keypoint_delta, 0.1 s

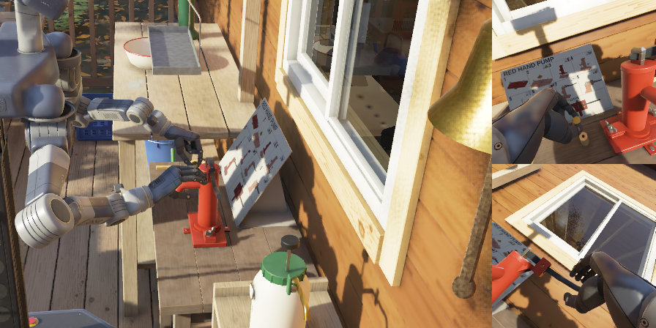R -78 886 1542, 83 42 37, 34 -90 27, 32, tips 15 23 124, 21 70 126, 4 70 125, -12 71 121, -27 73 109. L -102 980 1851, 34 88 -33, -93 28 -23, 4, tips 15 -33 124, 16 -59 126, 7 -45 63, -10 -42 56, -22 -41 51. Base. Camera 1132, 3 47 88, 100 -6 0

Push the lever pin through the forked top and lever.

R506497469485513509493507511t500500501i500500500m500500500r500500500l500499500 L486479481515501518506500511t502479493i504521492m500500500r500500500l500500500 B500500500
